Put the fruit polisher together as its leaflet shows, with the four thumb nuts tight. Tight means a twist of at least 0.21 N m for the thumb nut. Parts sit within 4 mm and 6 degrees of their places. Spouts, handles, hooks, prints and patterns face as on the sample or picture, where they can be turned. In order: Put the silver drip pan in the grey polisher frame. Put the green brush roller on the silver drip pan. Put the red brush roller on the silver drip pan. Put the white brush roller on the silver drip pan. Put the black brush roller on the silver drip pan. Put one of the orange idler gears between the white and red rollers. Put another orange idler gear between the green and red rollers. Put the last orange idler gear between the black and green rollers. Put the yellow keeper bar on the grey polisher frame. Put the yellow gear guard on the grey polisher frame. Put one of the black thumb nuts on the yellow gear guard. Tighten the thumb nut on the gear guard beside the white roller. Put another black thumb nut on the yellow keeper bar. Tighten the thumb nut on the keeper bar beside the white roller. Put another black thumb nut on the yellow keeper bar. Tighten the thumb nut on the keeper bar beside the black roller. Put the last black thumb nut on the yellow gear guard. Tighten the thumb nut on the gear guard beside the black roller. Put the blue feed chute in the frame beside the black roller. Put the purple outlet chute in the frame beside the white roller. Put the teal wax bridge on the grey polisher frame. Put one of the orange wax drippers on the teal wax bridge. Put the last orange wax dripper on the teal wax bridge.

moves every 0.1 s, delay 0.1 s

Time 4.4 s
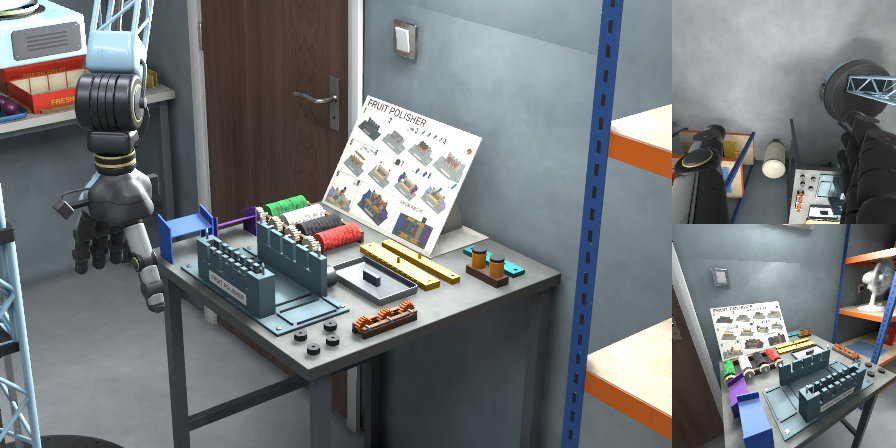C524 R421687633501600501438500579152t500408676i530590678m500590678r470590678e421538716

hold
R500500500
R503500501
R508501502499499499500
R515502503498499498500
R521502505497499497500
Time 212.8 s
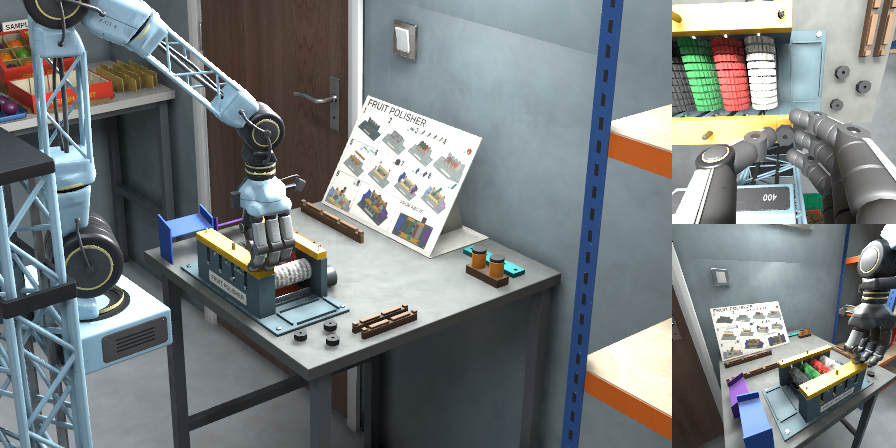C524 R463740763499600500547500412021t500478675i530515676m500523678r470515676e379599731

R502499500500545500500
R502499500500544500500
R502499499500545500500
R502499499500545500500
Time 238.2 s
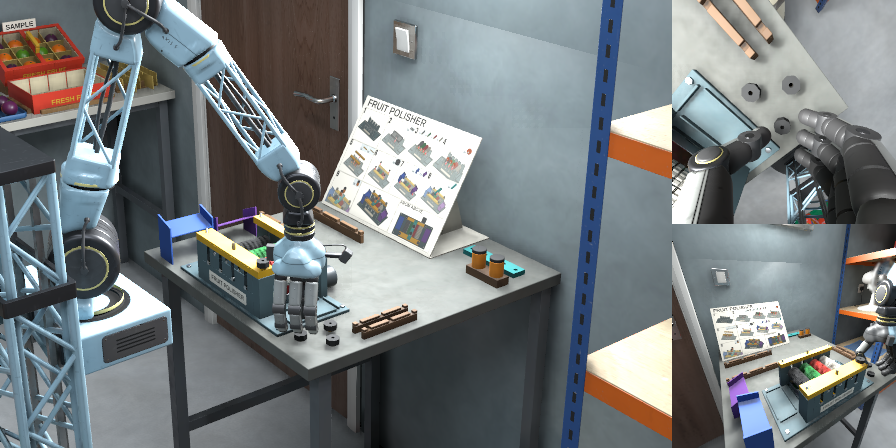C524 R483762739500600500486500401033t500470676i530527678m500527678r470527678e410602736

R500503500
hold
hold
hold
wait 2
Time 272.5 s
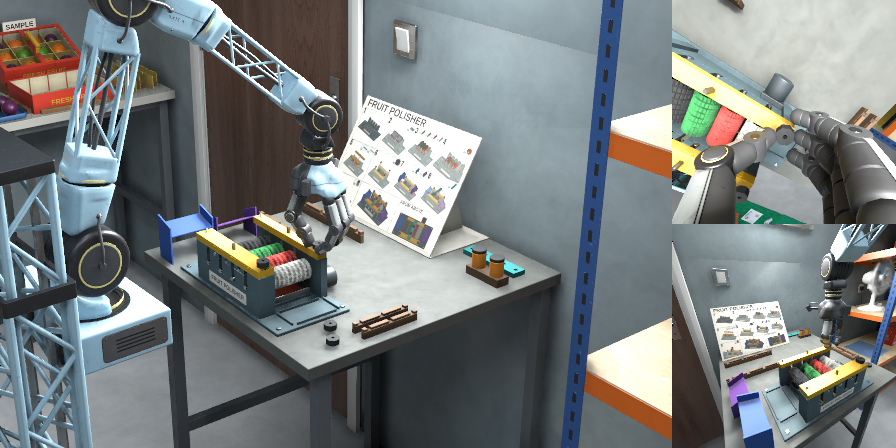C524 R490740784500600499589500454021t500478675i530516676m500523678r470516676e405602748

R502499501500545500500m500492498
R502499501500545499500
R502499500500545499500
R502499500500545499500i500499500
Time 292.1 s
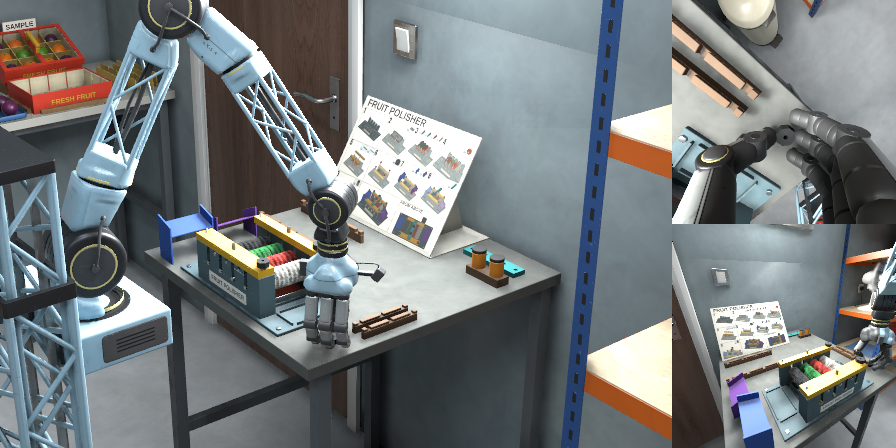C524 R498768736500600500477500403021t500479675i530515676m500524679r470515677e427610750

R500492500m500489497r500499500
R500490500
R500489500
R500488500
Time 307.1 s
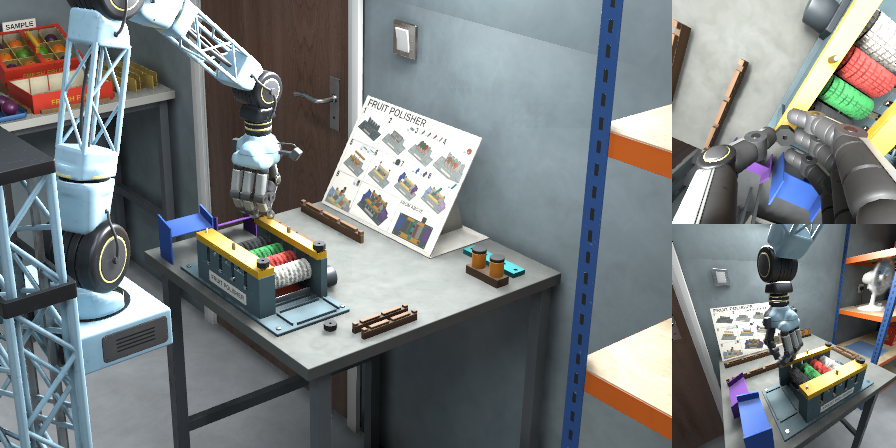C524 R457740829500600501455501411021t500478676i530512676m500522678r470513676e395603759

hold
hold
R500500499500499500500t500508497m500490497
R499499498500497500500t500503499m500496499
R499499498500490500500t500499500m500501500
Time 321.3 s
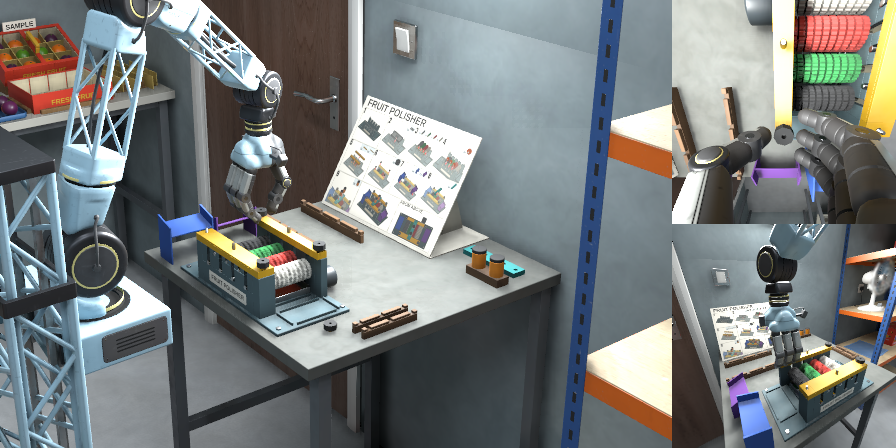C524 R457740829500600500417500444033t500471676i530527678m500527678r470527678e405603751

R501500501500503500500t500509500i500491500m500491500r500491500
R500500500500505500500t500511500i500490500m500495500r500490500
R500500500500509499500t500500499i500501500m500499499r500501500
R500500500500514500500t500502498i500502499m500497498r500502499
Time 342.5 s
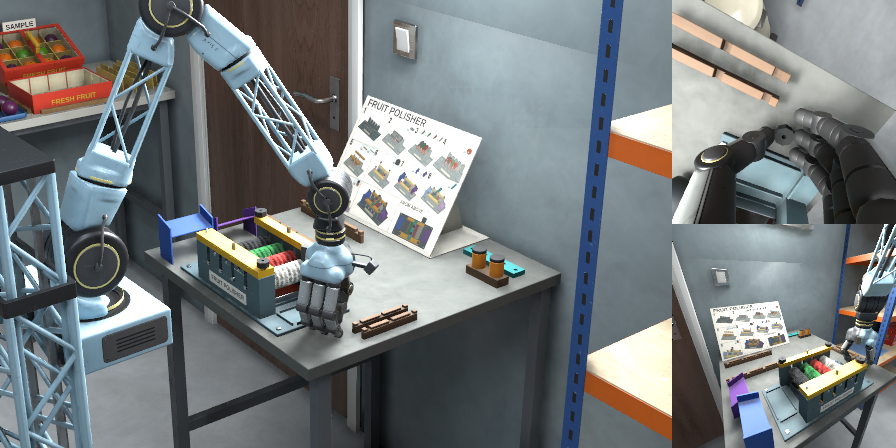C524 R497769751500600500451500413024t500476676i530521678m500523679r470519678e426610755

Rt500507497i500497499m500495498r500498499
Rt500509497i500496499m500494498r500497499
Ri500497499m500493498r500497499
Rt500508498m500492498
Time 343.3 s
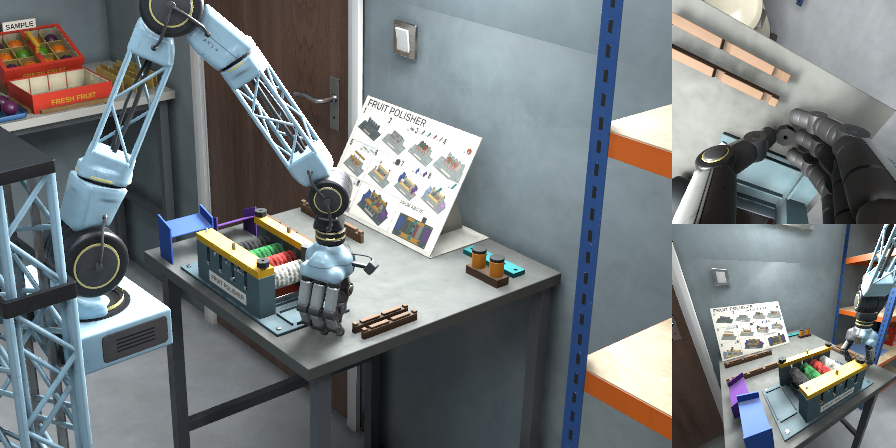C524 R497769751500600500451500413022t500478675i530515677m500524679r470515677e426610755

R500496500
R500494501
R500493500
R500492500
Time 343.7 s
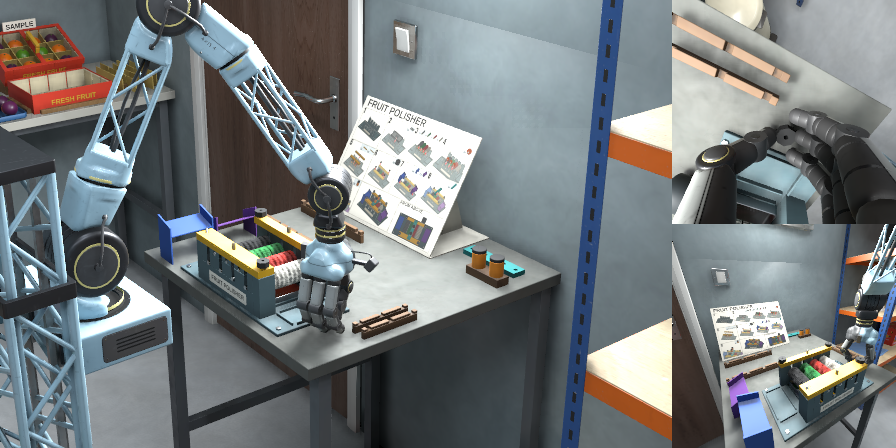C524 R497768751500600500451500413022t500479675i530515677m500524679r470514677e425609755

R500491500
R500489500
R500488500
R500486500
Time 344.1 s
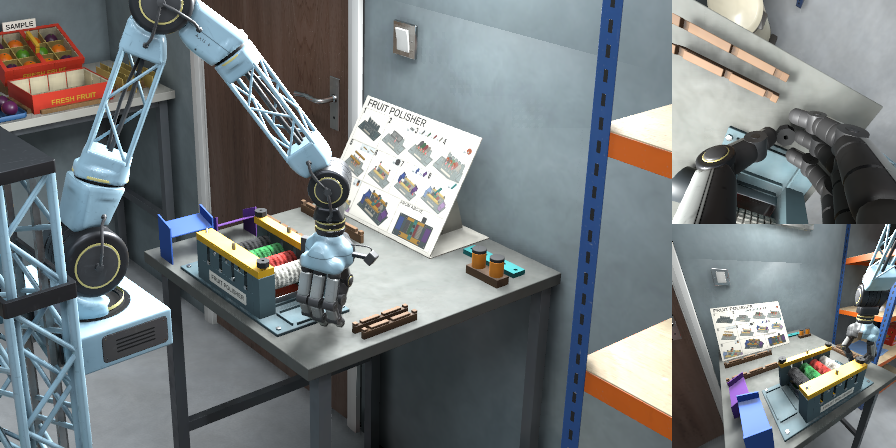C524 R497764750500600500451500413022t500479675i530515677m500524679r470514677e422608753

R500485500
R500483500
R500482500500499500500
R500481500500497500500
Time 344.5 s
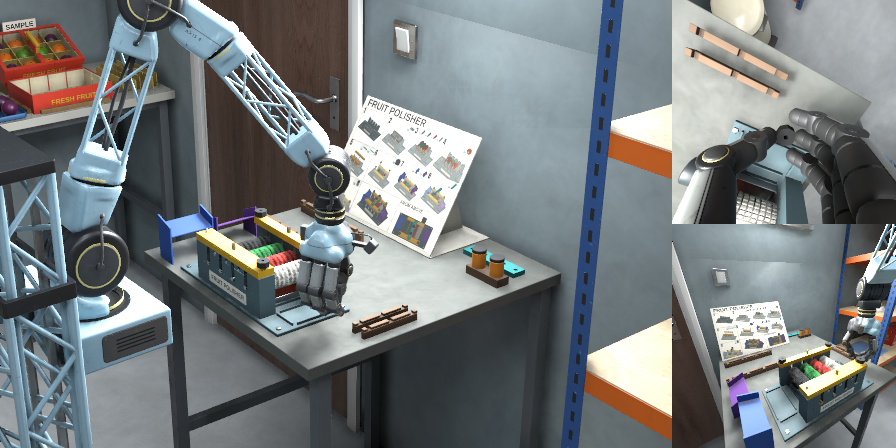C524 R497757750500600500451500413022t500479675i530515677m500524679r470514677e417606751

R500482500500490500500
R500483500500483500500
R500482501500474501500
R499479501500468501500
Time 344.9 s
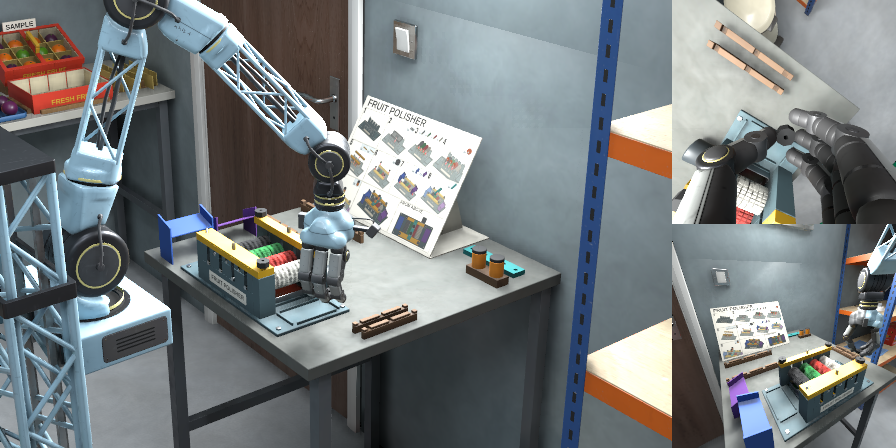C524 R497750750500600500467500406022t500479675i530515677m500524679r470514677e412604748

R497479503500466501500
R494482505500468500500
R492488507500473500500
R492492506500477500500i500499499m500488496r500499499
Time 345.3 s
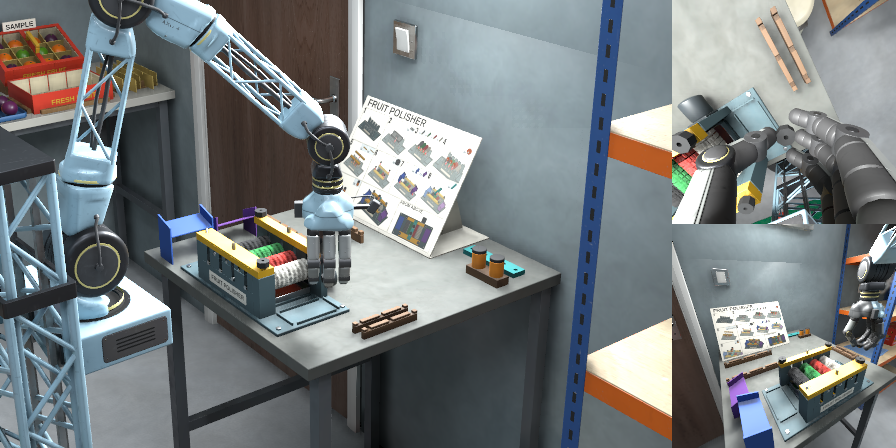C524 R496742752500600500513500401022t500479675i530515677m500524679r470514677e406602743

R492494507500476501500
R491494508500472501500
R488495510501467501500
R485495512501464500500
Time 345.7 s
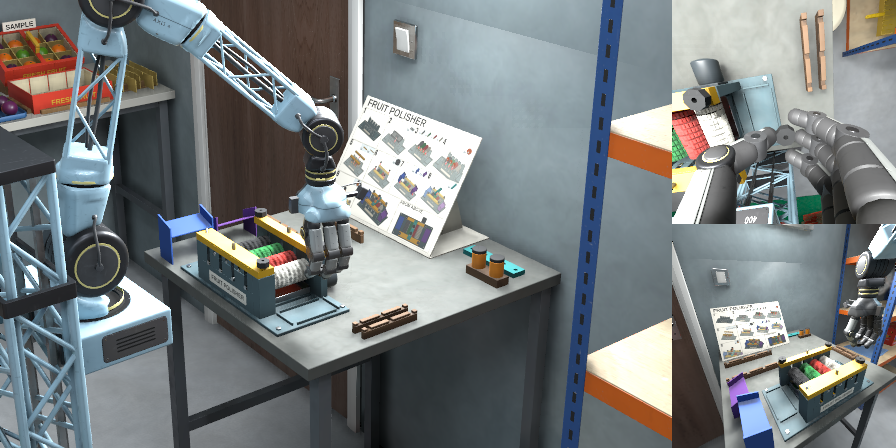C524 R492739755500600499548499412022t500479675i530514676m500524679r470513676e402601740

R483495514500462500500
R481496515500462500500
R481497516500462501500
R481497516501462501500
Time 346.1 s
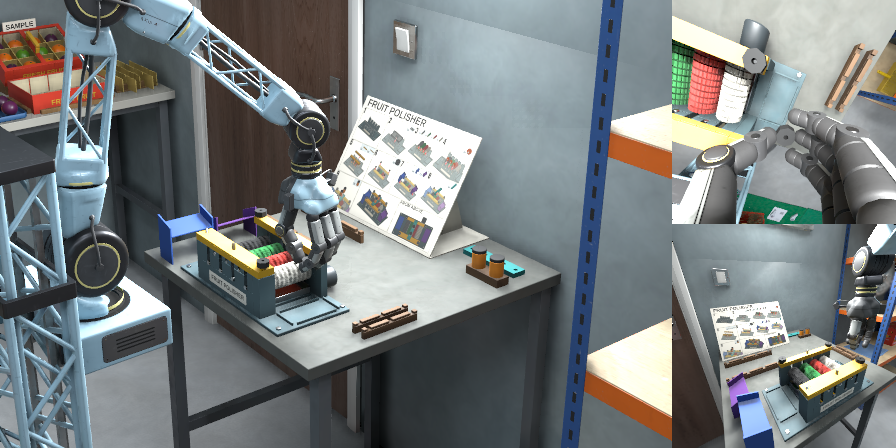C524 R485738760500600499586499449022t500479675i530514676m500524679r470513676e396600737

R481497516501462501500
R481497516500462500500
R481497516500462500500
R480497517500462501500
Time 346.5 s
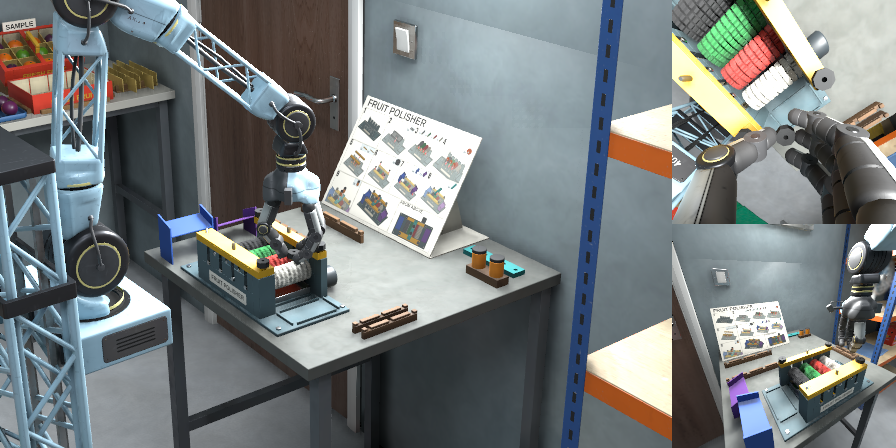C524 R477737767501600499600499500022t500479675i530514676m500524679r470513676e390599735

R480497516501462501500
R481497516501462501500
R481497516500462501500
R481497516500462500500
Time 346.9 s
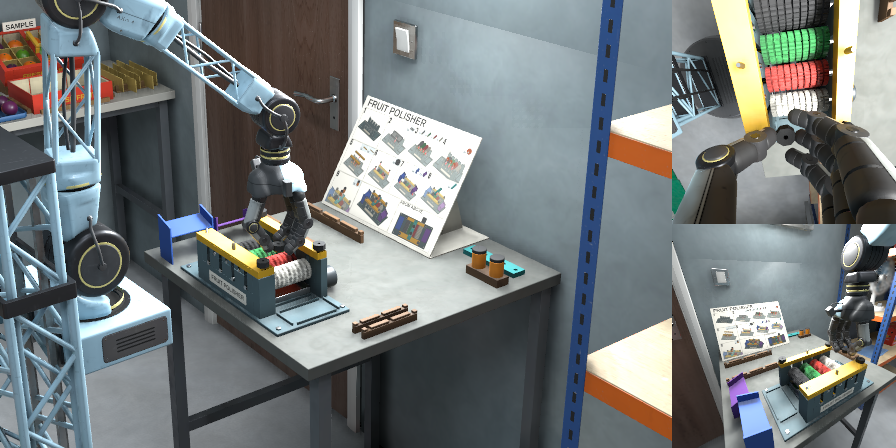C524 R469735773500600500586500552022t500479675i530514676m500524679r470513676e385599732

R481497517501462500500
R480496516501463501500
R481497516500463501500
R481497516500462501500
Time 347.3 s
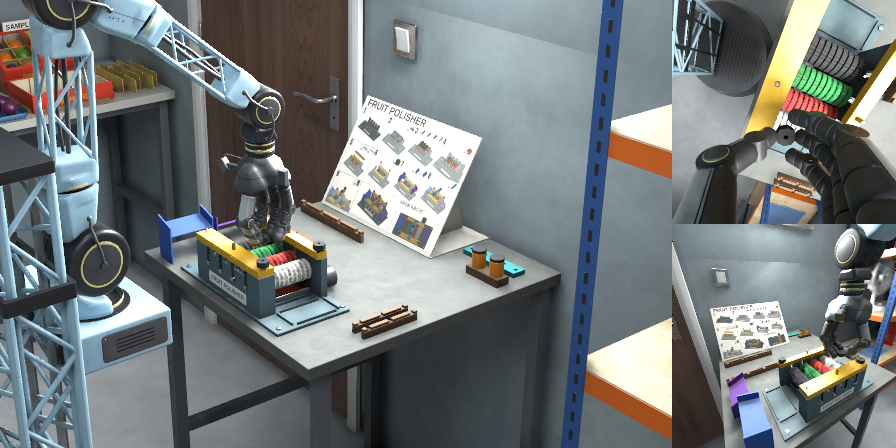C524 R461734780500600500547500588022t500479675i530514676m500524679r470513676e382599729

R480497516500462501500
R480497516501462500500
R481497516501462500500
R481496516501462501500
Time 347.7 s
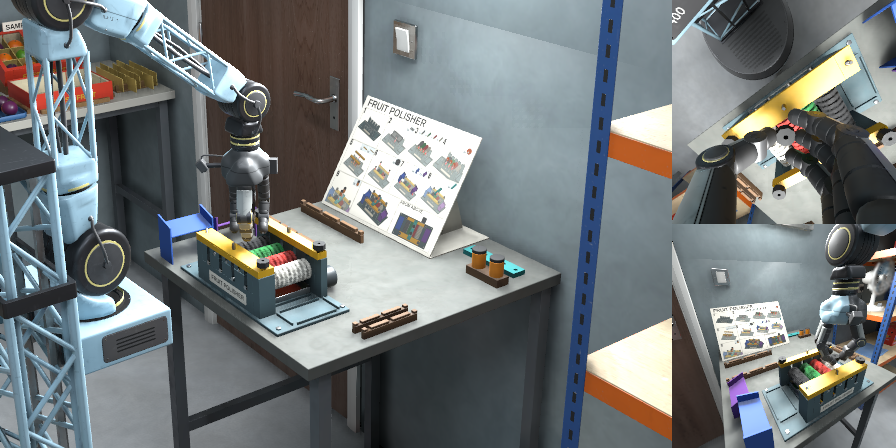C524 R453733786501600500495500600022t500479675i530514676m500524679r470513676e379599727

R481497516500462501500
R481497517500462501500
R480497516500462500500
R481497516501462500500t500506499m500487496
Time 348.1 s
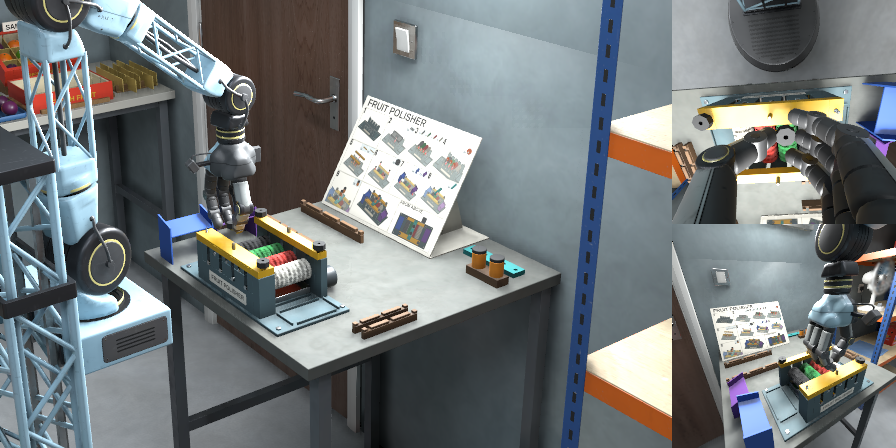C524 R445732793500600499444500583022t500479675i530514676m500524679r470513676e377599724

R481497515501462501500
R481497516500462501500
R482498515500462501500
R483499514500462500500
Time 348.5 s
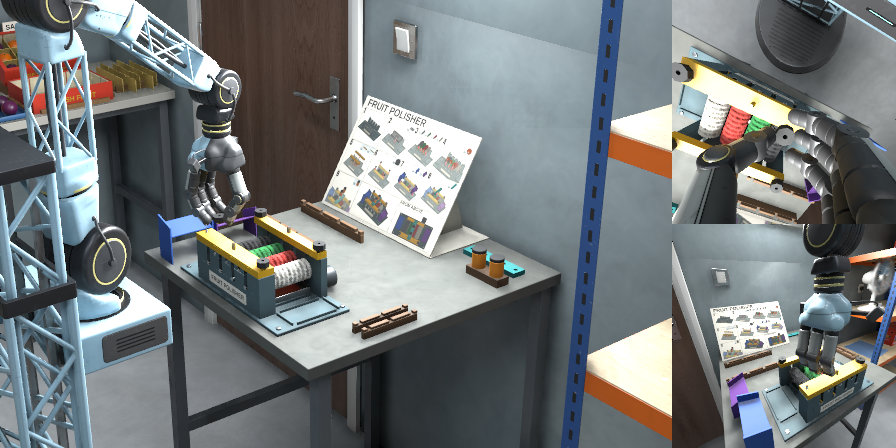C524 R437730799500600499409500542022t500478676i530514676m500523679r470513676e377599723

R485499512501462500500
R486500512501463501500t500508497
R489500510500467501500
R492501508500472500500
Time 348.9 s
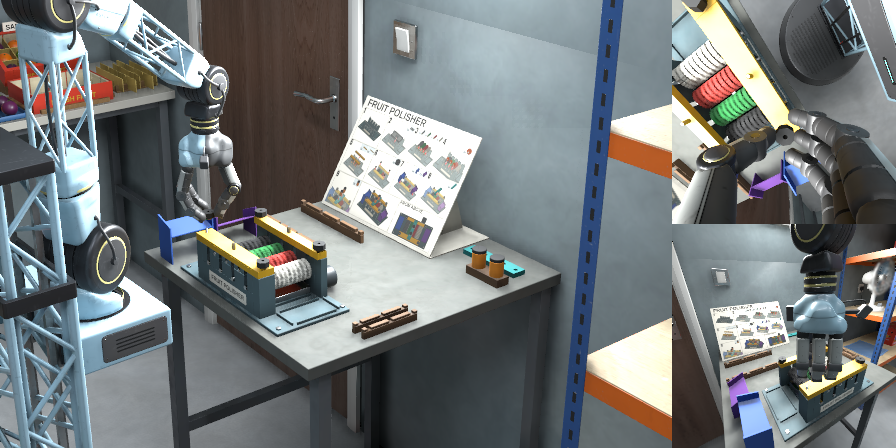C524 R430730804500600500400500491022t500478676i530514676m500523679r470513676e378599722

R492502506501477500500
R492503506501481501500
R492505506500482501500
R493508507500480500500
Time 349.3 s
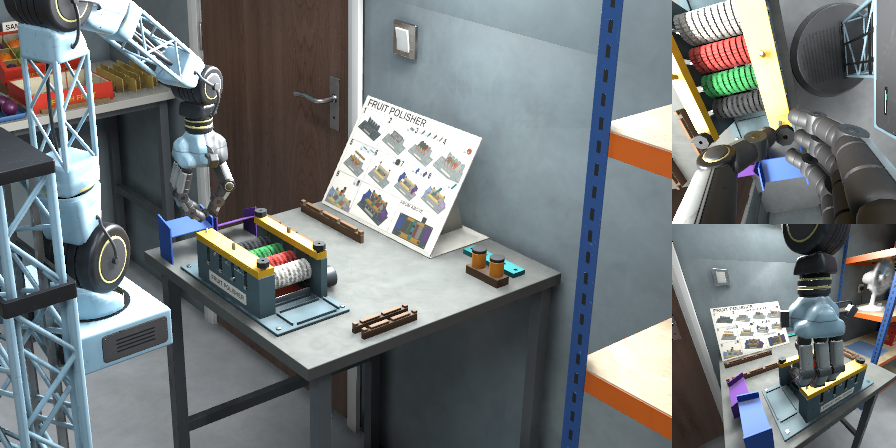C524 R427731807500600500408500460022t500478676i530514676m500523679r470513676e379599723

R494508505500482500500e499500508
R497507503500487500500e499500507
R499504500500492500500e500500504
R500503500500495500500
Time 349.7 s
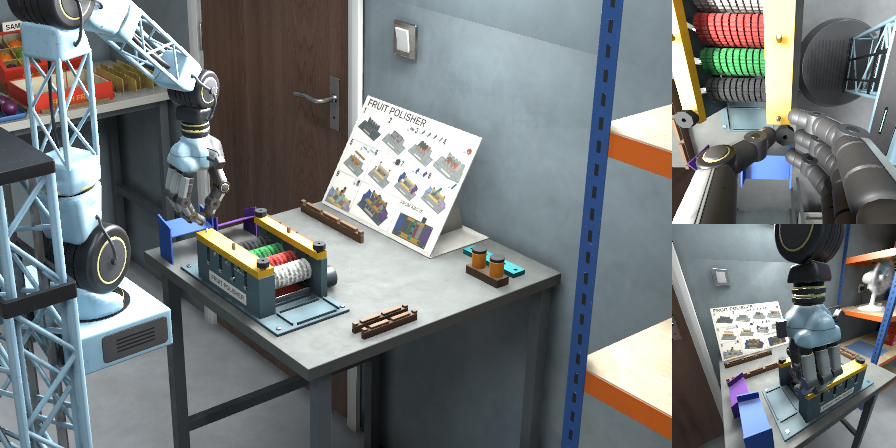C524 R425734809500600500420500441022t500478676i530514676m500523679r470513676e379599726

hold
R500501500
hold
hold
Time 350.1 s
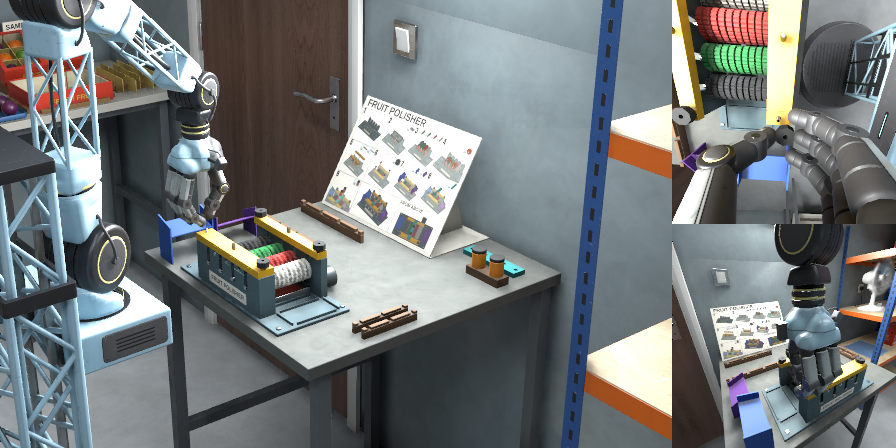C524 R425735809500600499421500438022t500478676i530514676m500523679r470513676e379599727

hold
R500499500
R499498499500499500500
hold
hold
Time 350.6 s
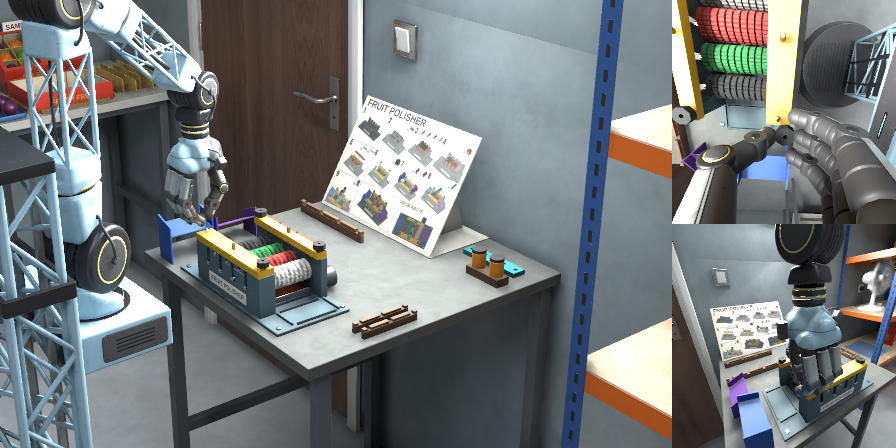C524 R425735808500600500422500438022t500478676i530514676m500523679r470513676e379599727

hold
R501500500
R503501500
R504502500
R505502499
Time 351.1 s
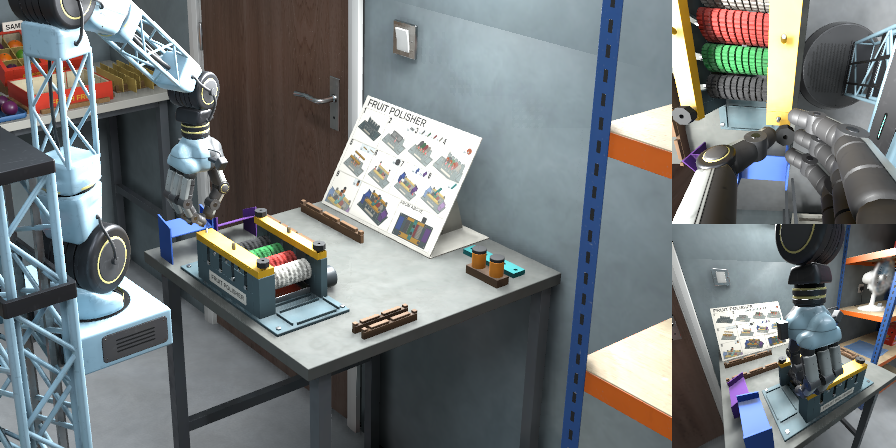C524 R426735808500600499422500438022t500478676i530514676m500523679r470513676e379599727

R506502499
R506503499
R506503499
R505503499
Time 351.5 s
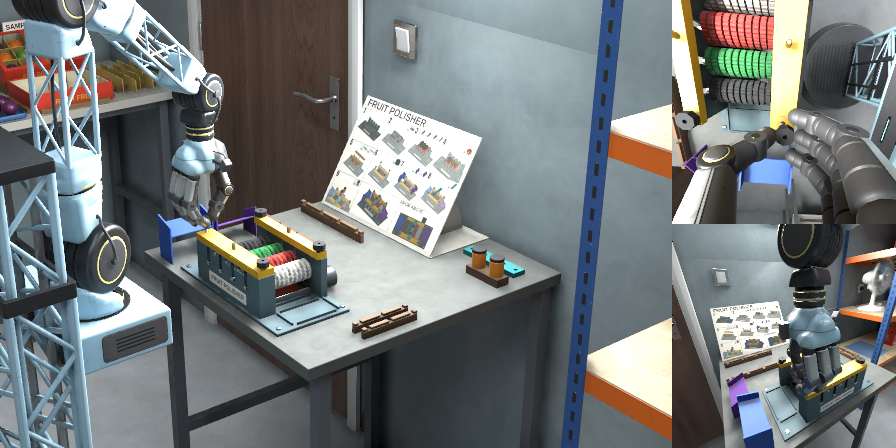C524 R428736808500600499422499438022t500478676i530514676m500523679r470513676e380599728

R503504500
R501505500
R499506500
R499506500
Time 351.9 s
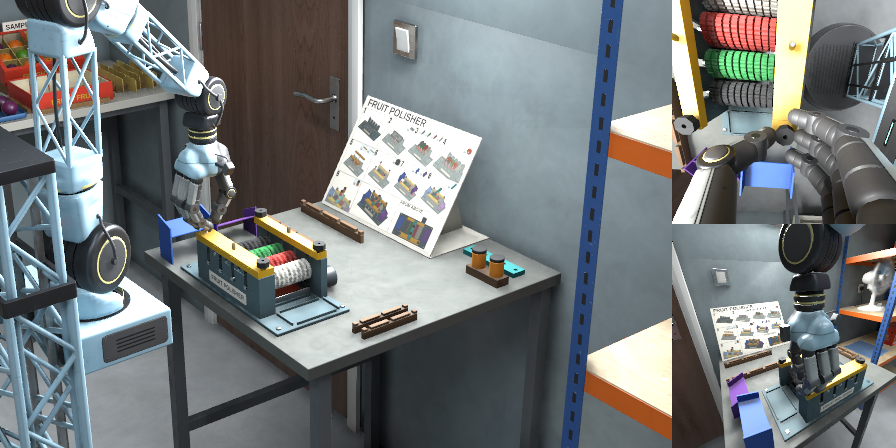C524 R429738808500600499422499438022t500478676i530514676m500523679r470513676e381599730

R500506500
R500506500
R500499500
hold
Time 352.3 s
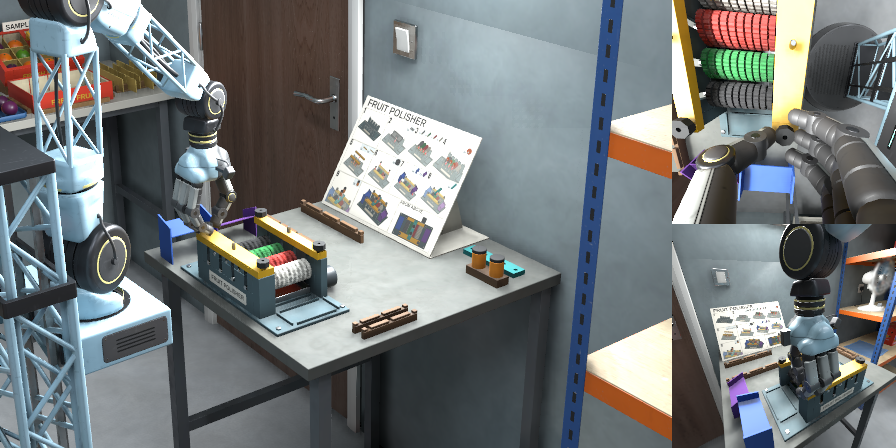C524 R429740808500600499422500438021t500478676i530514676m500523678r470513676e382599731

hold
hold
hold
hold
R499499500
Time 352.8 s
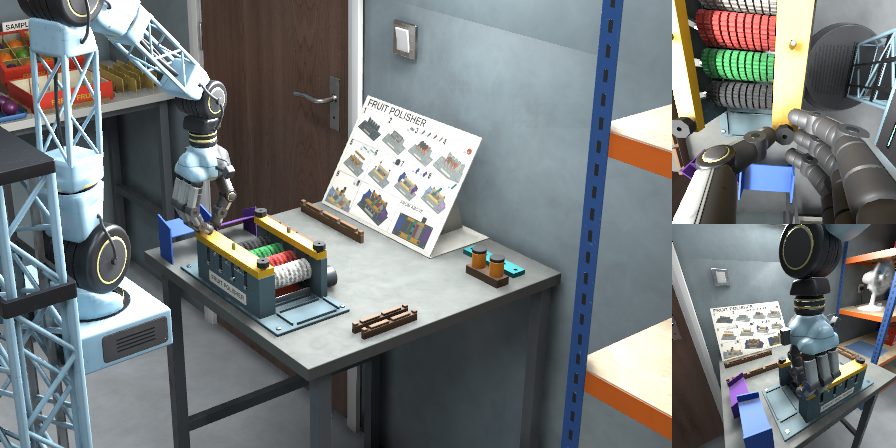C524 R429739808500600499422499438022t500478676i530514676m500523678r470513676e382599731

R499501500
R499504500501500500500
R498505499
R498504499
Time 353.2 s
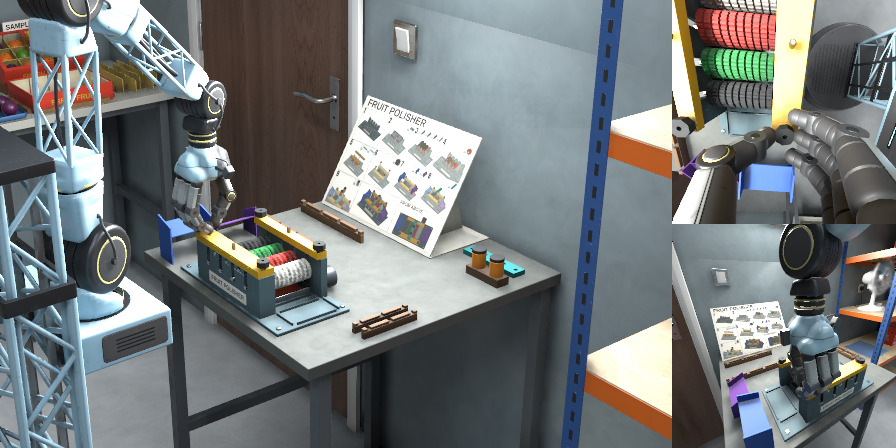C524 R429740808500600500422500438021t500478676i530514676m500523678r470513676e382599731

hold
R499503500
hold
R499503500500501500500t500509497i500499500r500499500
R499501500500506500500t500510497m500488496
R500500500500512500500
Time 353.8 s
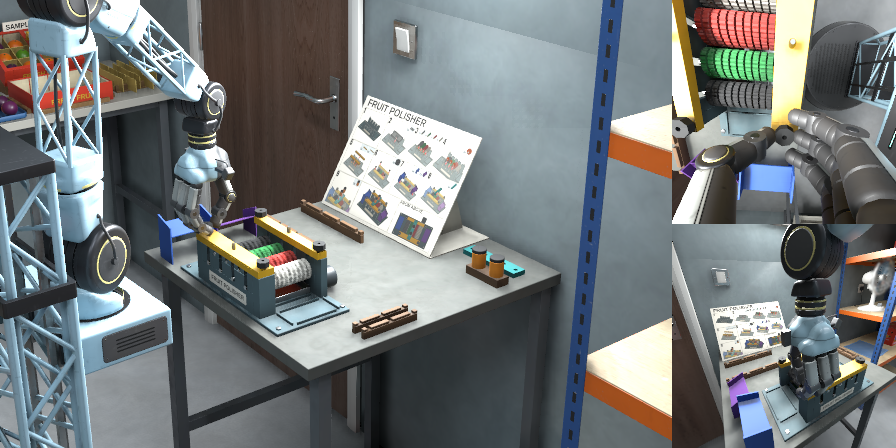C524 R429740808500600500422500438021t500477676i530513676m500522678r470513676e381599731

R500500500500522500500r500499500
R500500500500532500500
R500500499500539500500
R500500500500543500500
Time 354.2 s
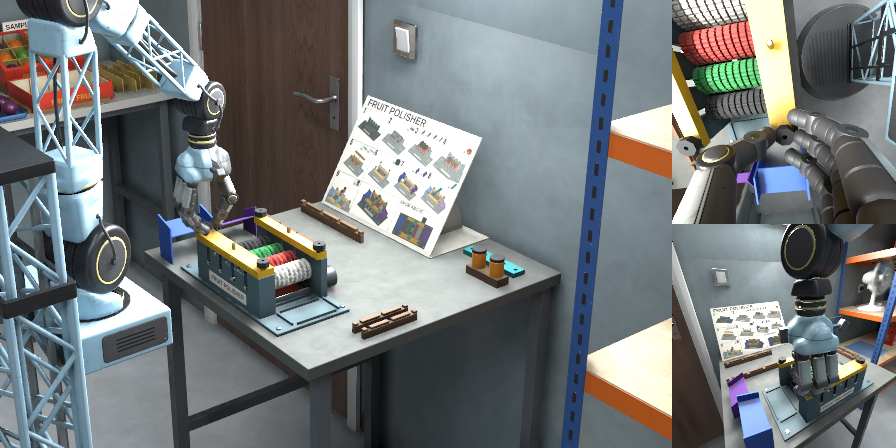C524 R429740808500600501407500462021t500477676i530513676m500522678r470512676e381599731

R500500500500544500500
R500500500500545500500
R499500500500545500500
R499500500500545500500
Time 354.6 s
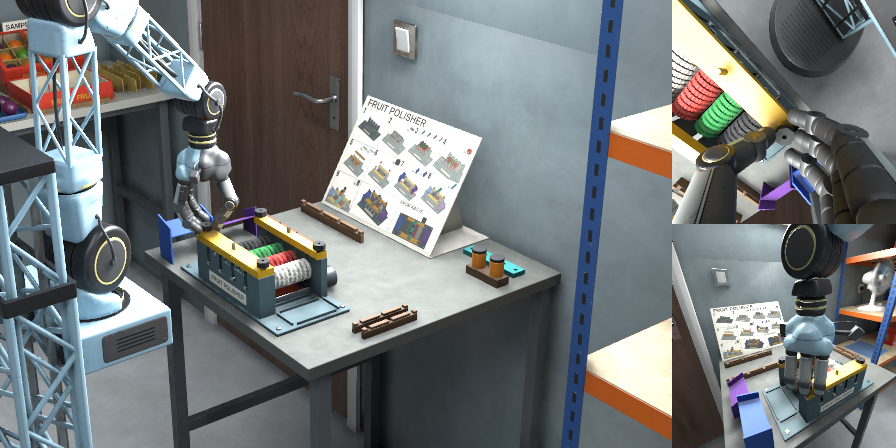C524 R429740808500600500403500522021t500477676i530513676m500522678r470512676e381599731

R499500500500545500500
R499500500500545501500
R499500500500545501500
R499500500500545500500
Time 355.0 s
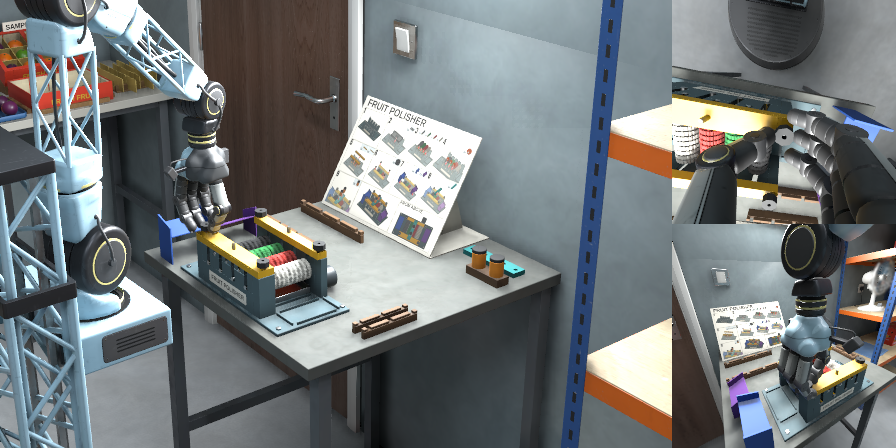C524 R429740808500600500435500576021t500477676i530513676m500522678r470512676e380599731

R499500500500545500500
R499500501500544500500
R499500501500544500500
R499500501500545500500
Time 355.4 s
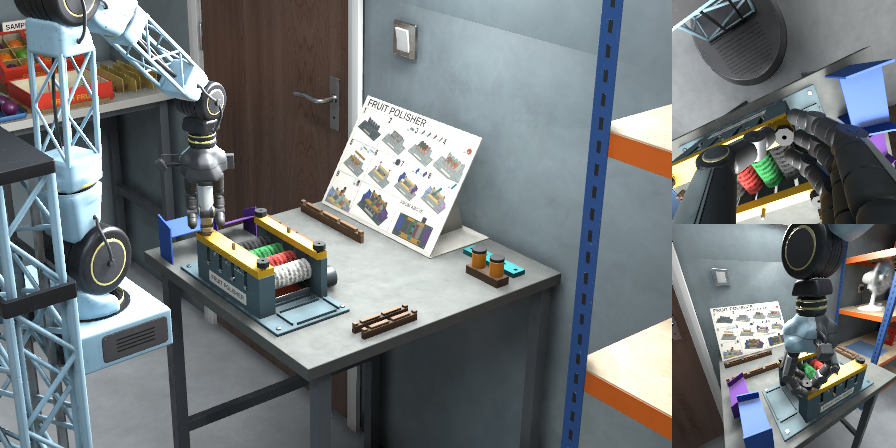C524 R429740808500600500492500600021t500477676i530513676m500522678r470512676e380599731

R499500501501545500500
R499500501501545500500
R499500501500545500500
R500500501500545501500
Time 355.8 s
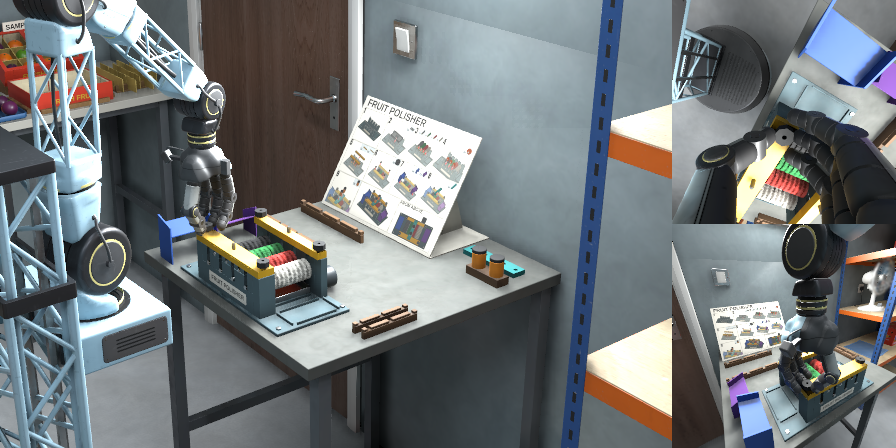C524 R429740807501600501552499585021t500477676i530513676m500522678r470512676e379599731

R500500501500545500500
R500500501500545500500
R499500501500545500500
R500500501500545500500
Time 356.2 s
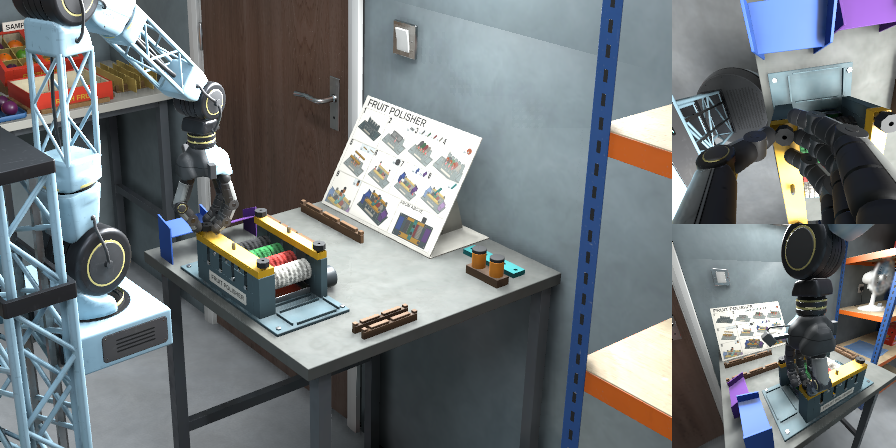C524 R429740808500600500593500538021t500477676i530513676m500522678r470512676e379599732

R500500501500545500500
R500500501500544500500
R500499501501544500500
R501499501500545500500
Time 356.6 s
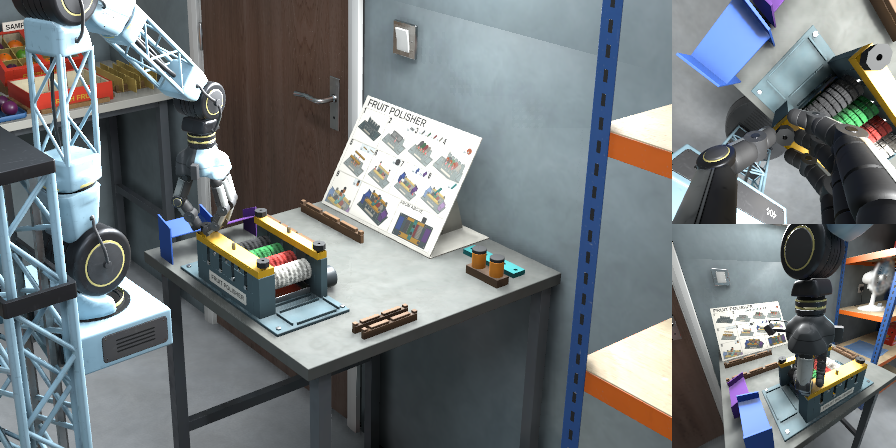C524 R429740808500600500597500476021t500478676i530513676m500523678r470512676e379599732

R501500501500545500500
R501500501500545500500
R500499500500545500500
R501500500500545500500
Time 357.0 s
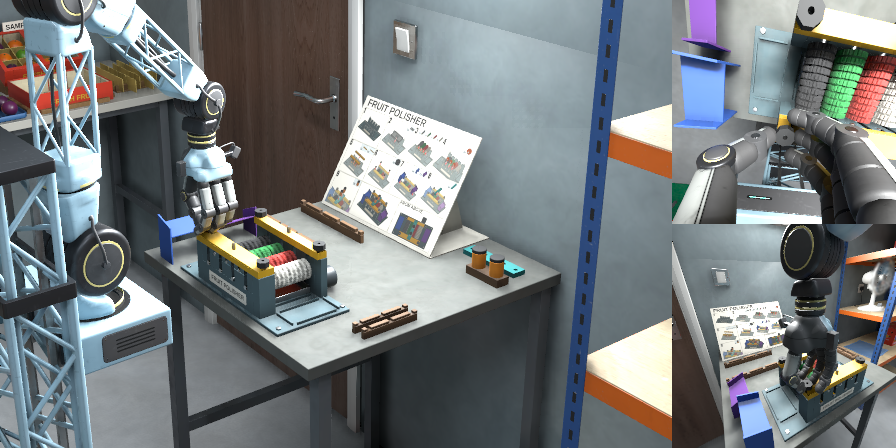C524 R429740808500600500564500423021t500478676i530513676m500523678r470512676e379599732

R501500500500545500500
R500499500500545500500
R500499500500544500500
R500500500500541500500
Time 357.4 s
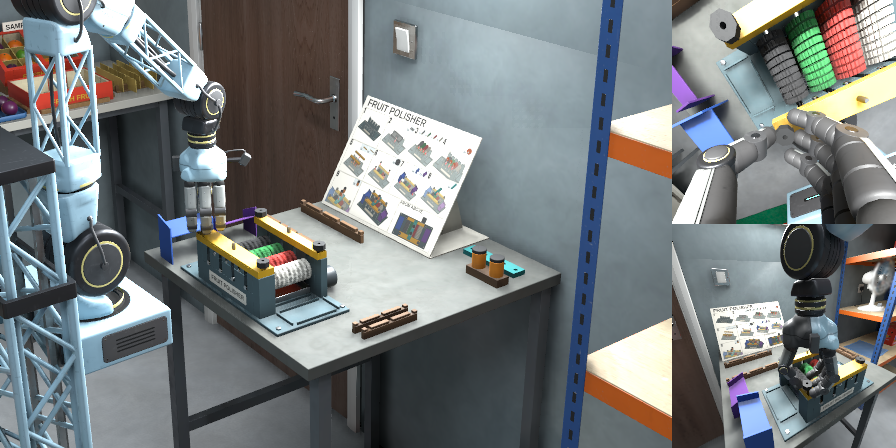C524 R429740808500600500506500400021t500478676i530513676m500523678r470512676e378599733

R500500500500530500500
R500499500500518500500
hold
hold
